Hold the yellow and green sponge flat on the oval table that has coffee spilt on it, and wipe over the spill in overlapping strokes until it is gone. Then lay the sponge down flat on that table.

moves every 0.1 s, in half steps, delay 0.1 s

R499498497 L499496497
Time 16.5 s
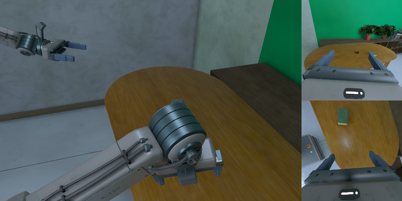C533 R525615348521590538597477502110e435601300 L434608497598507483483497401110e304558485

R499502497 L499500497
R499514497e502514501 L499512497e500518500
R499530497e502532501 L499530497e500534500
R499548497e500550500 L499548497e501552498
R499562497e498556499 L499560497e502568492
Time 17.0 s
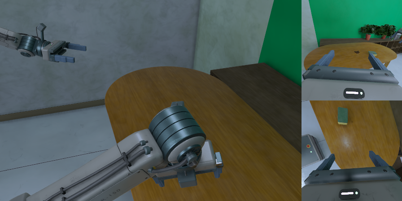C533 R525618348521590538597477502110e435605300 L434611497598507483483497401110e304563485

R499564497e496556501 L499562497e501570490
R499560497e497554501 L499558497e502564492
R499552497e500554500 L499550497e501556498
R499552497e502554501 L499550497e502556501
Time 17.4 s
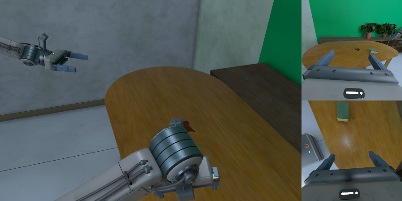C533 R525628348521590538597477502110e434614300 L434622497598507483483497401110e304574484

R499552497e502556501 L499552497e502556501
R499554497e502556501 L499552497e500558500
R499552497e502556501 L499552497e500556500
R499546497e504554501 L499546497e501550504
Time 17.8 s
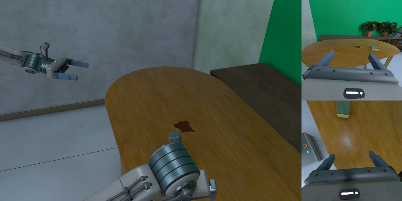C533 R525637348521590538597477502110e434624300 L434631497598507483483497401110e304583484

R499536497e506550502 L499534497e501536511
L499518497
hold
hold
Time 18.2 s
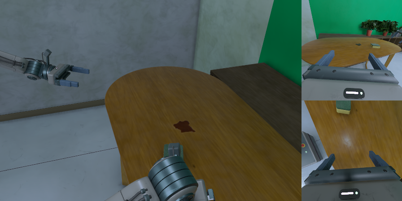C533 R525643348521590538597477502110e435630300 L434636497598507483483497401110e304587485

hold
L511498485503504503500
L531496470508510507500
L554494450511518512500
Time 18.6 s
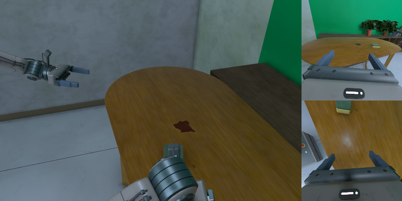C533 R524643348521590538597477502110e435630300 L435637496598508482482498402110e305588485

L569490436514522515500
L580490429515526518500
L584492424517526518500
L586494425517528518500
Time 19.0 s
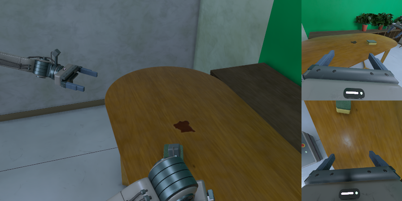C533 R525643348521590538597477502110e435630300 L446636486594517471470503405110e312598482

L592496419519530519500
L600500413518532521500
L606504407520536523500
L609506405520538523500
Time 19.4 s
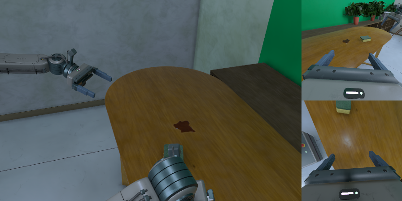C533 R524643348521590538597477502110e435630300 L462635472585530457453508412110e330615473

L610508403520538521500
L610510403518540521500
L608514403518540521500
L607516405517542518500
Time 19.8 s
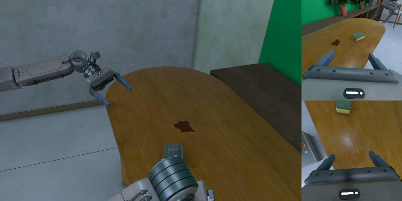C533 R525643348521590538597477502110e435630300 L480637457570544444434510425110e360627459

L605518404515542518500
R498498499 L605522404513544517500
L605524404513544517500
L605528406513544517500
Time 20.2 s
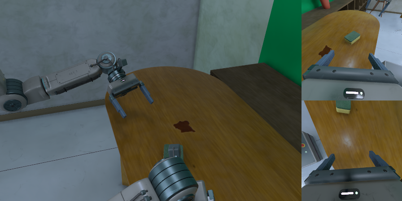C533 R525643348521590538597477502110e435630300 L498641441550555434417508444110e391627445

L602530407511544516500
L597534410510542516500
L582530422508536513500
L564526439506528508500
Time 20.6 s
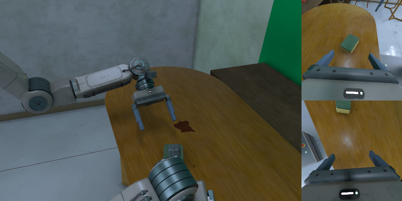C533 R525643348521590538597477502110e434630300 L515647426527563427406503467110e417615435

L537516464504518506500
L516506482
hold
hold
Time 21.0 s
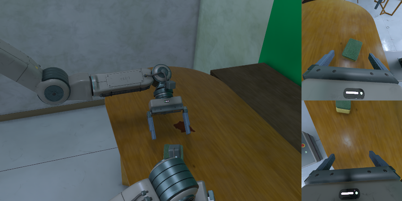C533 R525643348521590538597477502110e434630300 L522650420517565426403500477110e426608433

hold
hold
hold
hold
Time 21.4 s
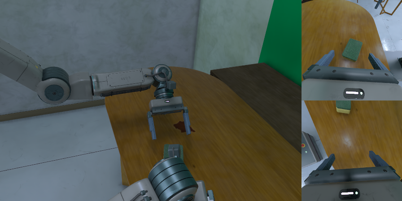C533 R525643348521590538597477501110e434630300 L522650420517566426403500477110e426608433

L496496501
L496494501
hold
hold
